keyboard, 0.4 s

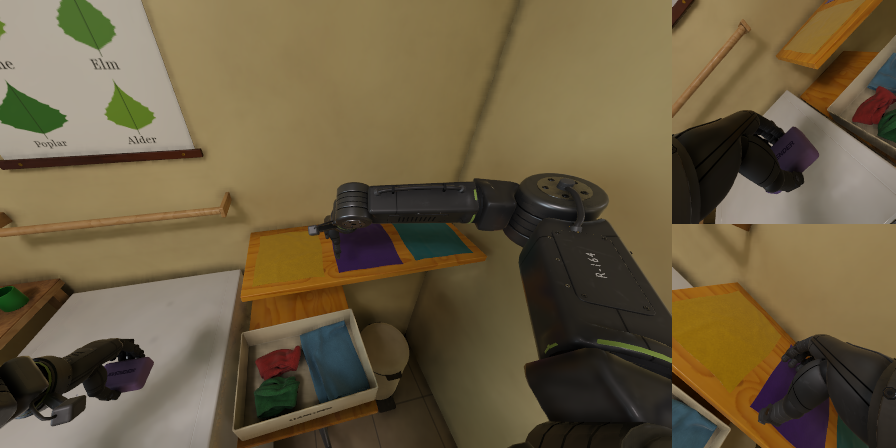R -7 385 446, 0 100 3, -29 -3 96, 66, tips 12 0 105, 18 79 105, 3 79 105, -11 79 102, -23 78 90. L -378 456 167, 0 100 0, 9 -1 -100, 45, tips 13 -13 105, 17 -74 107, 3 -68 106, -11 -68 102, -23 -70 92. Base. Head -20 35. Camera 751, 0 58 81, 100 0 0

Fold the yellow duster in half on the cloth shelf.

R> a57 f17 w29 e2 middle 0 1 0 L> s1 x15
